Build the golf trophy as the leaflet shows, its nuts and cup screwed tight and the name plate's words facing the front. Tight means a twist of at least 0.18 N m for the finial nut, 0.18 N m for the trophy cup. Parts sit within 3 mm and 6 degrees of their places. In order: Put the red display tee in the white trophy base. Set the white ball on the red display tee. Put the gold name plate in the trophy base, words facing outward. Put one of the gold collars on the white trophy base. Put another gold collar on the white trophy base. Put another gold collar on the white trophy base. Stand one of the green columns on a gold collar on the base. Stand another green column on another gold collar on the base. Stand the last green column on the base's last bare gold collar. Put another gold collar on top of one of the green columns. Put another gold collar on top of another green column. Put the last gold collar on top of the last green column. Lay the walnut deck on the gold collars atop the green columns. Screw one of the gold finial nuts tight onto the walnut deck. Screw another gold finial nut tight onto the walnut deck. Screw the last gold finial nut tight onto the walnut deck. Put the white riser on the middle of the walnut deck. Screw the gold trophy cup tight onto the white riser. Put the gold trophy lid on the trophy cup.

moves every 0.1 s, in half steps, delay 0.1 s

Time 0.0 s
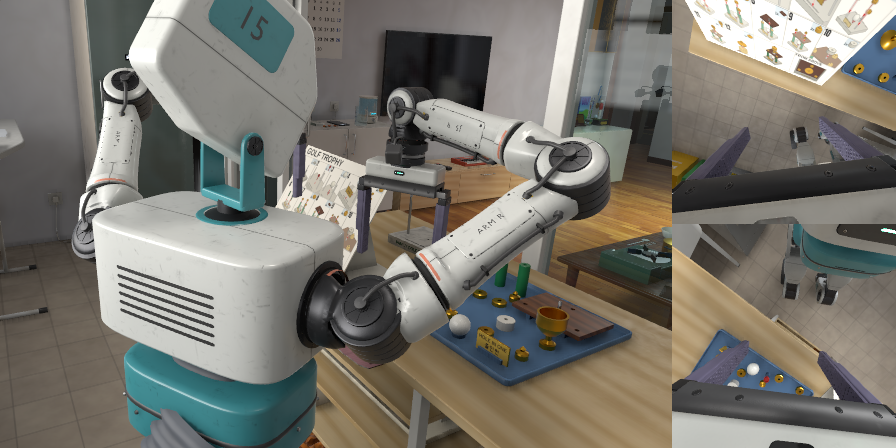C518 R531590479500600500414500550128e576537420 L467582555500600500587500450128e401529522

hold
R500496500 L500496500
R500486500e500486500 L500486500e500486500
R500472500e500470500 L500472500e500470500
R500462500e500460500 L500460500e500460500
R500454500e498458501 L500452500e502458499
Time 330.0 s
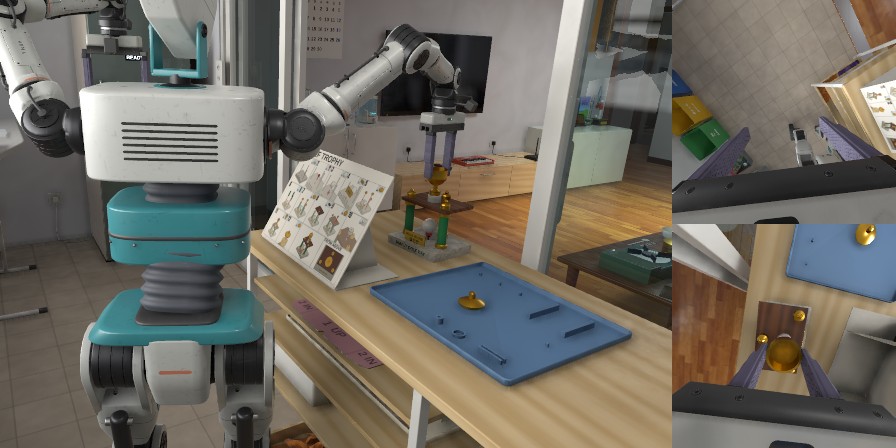C518 R575586629500600500419500442060e538501567 L358547628500600500599500510128e323494562

R498504501500600500500
R500502500500562500500
R500502500500522500500
hold
hold
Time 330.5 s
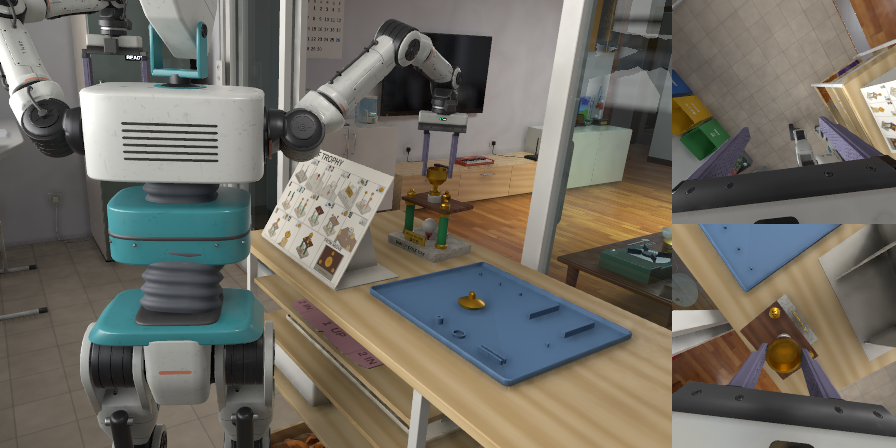C518 R575586629500600500402500518059e534499570 L358547628500600500599500510128e323494563

R500502503500498500510
R501502502500498500509
hold
R500502500
R498500501500494500500
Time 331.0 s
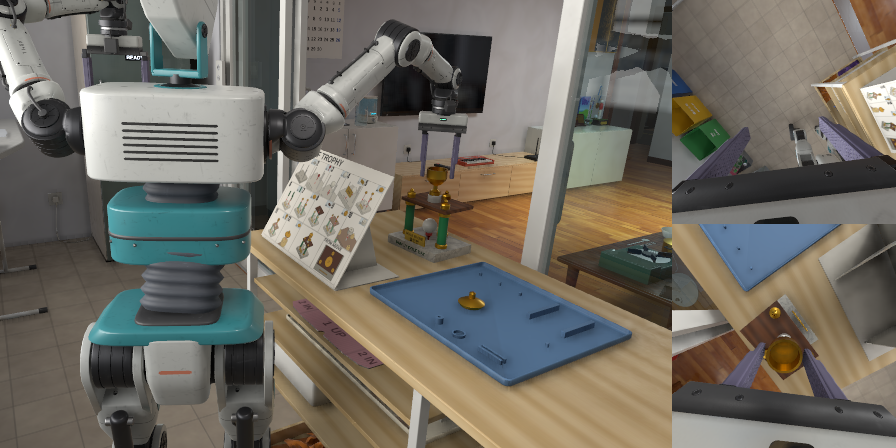C518 R576587630500600500402500518069e534499570 L358547628500600500599500510128e323494562

R500500500500458500500
R500500500500418500500
R500498500500400500500
R500500500500398500500
R500500500500400500500
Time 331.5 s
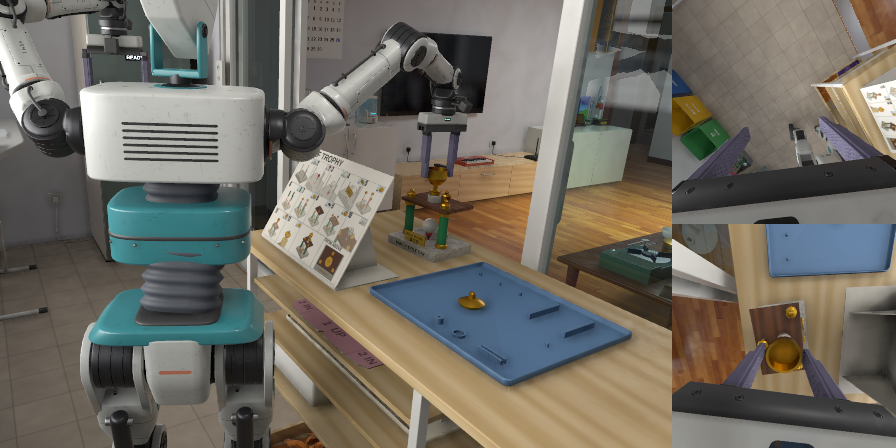C518 R575587630500600500410500457068e537500568 L358547628500600500599500510128e323494563

R500500500500400500500
R500500500500398500500
R500498500500398500500
R500498500500400500500
R500500500502400499500
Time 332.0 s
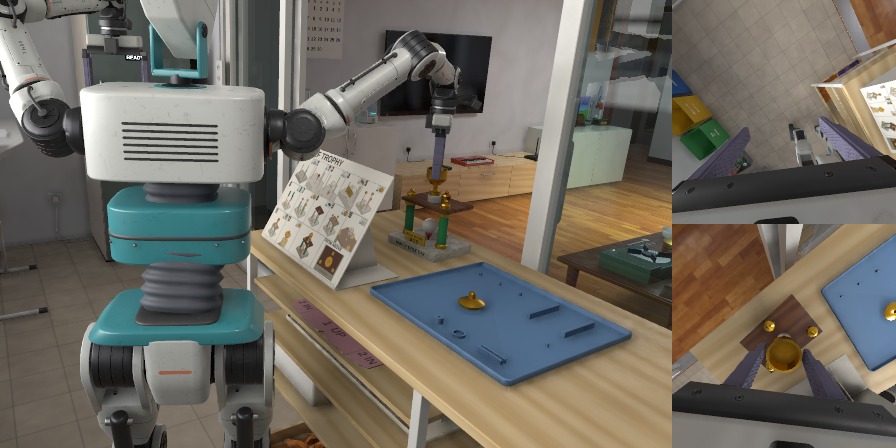C518 R575586630500600499486499401068e543505564 L358547628500600500599500510128e323494563

R500500500500400500500
R500500500500398500500
R502502499500398500500
R500500500500400500500
R500498500500400500500
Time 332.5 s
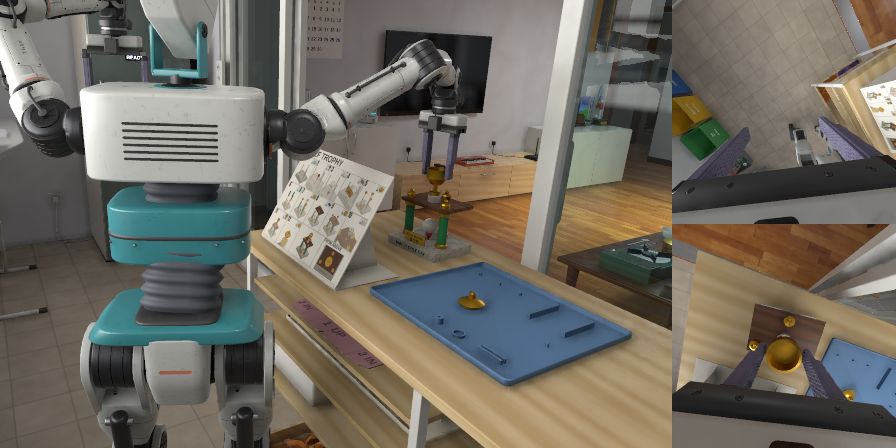C518 R575586629500600500574500433068e547509561 L358547628500600500599500510128e323494563

R500500500500398500500
R500500500501398502500
R500500500500400500500
R500500500500400500500
R500500500500398500500
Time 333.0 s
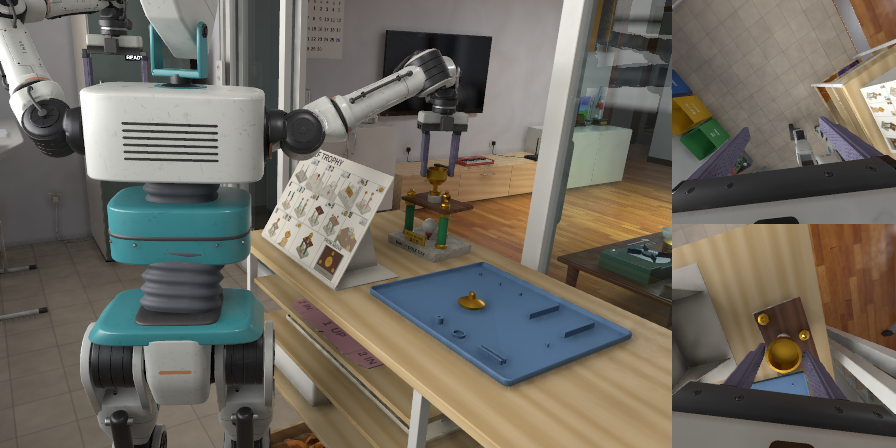C518 R575586630500600500597500523068e550513559 L358547628500600500599500510128e323494563

R500500500500398500500
R500500500500398500500
R500500500500400500500
R500500500500400500500
R500500500500398500500
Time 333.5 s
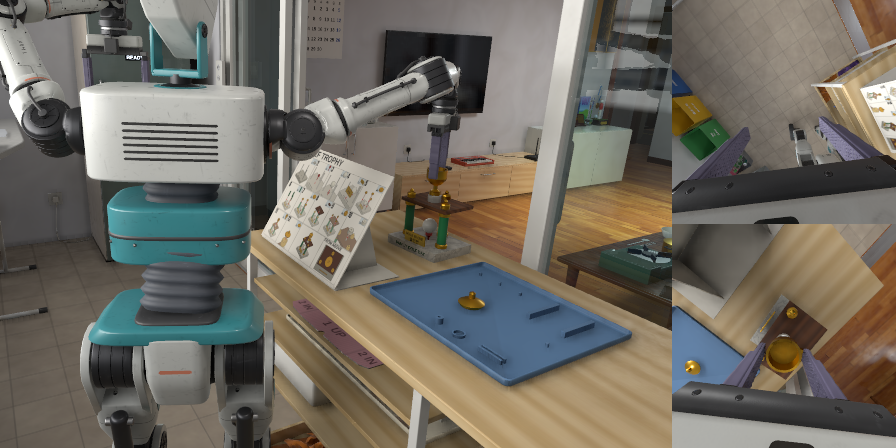C518 R575586630500600500535500594068e552517558 L358547628500600500599500510128e323494563

R500500500500406500500
R500500500500442500500
hold
hold
R500500500500500500486
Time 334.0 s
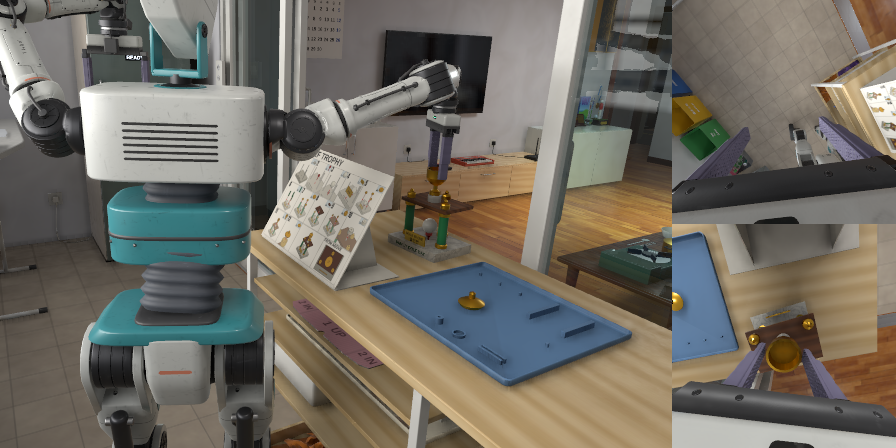C518 R575586630500600500480500598068e553519558 L358547628500600500599500510128e323494563

hold
hold
hold
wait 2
R500498500500508500500
R500500500500544500500
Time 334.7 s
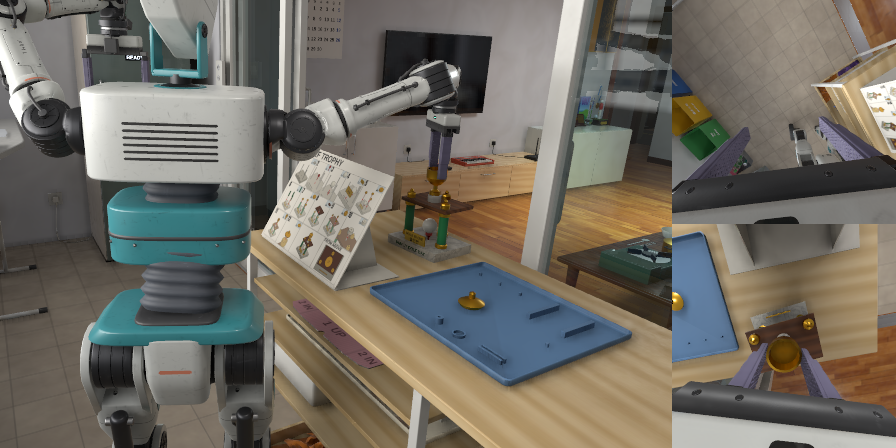C518 R575586630500600500480500598059e553519558 L358547628500600500599500510128e323494563

R500500500500582500500e498498501
R500500500500598500500
R500502500500600500500
R500502500500602500500
R500502500498602501500
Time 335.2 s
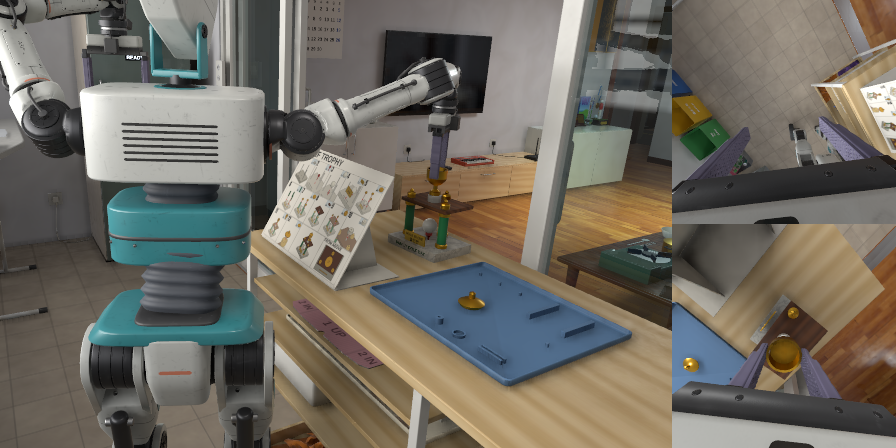C518 R575586630500600500549500587059e552517558 L358547628500600500599500510128e324494562

R500502500498602501500
R500502500498602501500
R500504500498602501500
R500504500498600501500
R500504500498600501500
